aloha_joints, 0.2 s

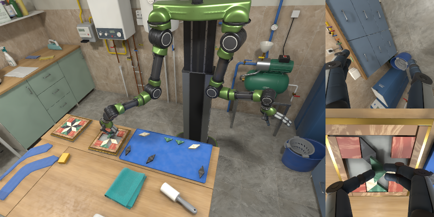R joints 30 13 86 -31 -74 -125, 492 -523 901, 0 1 -100, -12 99 1, 16, tips 0 -18 129, 12 15 130, -12 16 130. L joints 74 -18 124 -12 -100 -15, 156 584 952, 17 68 -71, -48 -58 -66, 126, tips 0 75 145, 12 -74 147, -12 -74 147. Torso joints 728. Base. Camera 1182 211 1874, -70 -30 -65, -32 94 -9
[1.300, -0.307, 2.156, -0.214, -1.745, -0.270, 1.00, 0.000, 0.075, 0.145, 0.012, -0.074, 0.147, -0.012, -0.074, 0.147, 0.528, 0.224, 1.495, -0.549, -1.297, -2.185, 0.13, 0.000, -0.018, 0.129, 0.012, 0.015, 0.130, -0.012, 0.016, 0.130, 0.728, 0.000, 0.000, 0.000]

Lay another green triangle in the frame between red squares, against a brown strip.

[1.300, -0.307, 2.155, -0.215, -1.744, -0.270, 1.00, 0.000, 0.075, 0.145, 0.012, -0.074, 0.147, -0.012, -0.074, 0.147, 0.602, 0.362, 1.289, -0.569, -1.236, -2.140, 0.01, 0.000, -0.011, 0.125, 0.012, 0.010, 0.127, -0.012, 0.011, 0.128, 0.728, 0.000, 0.000, 0.000]
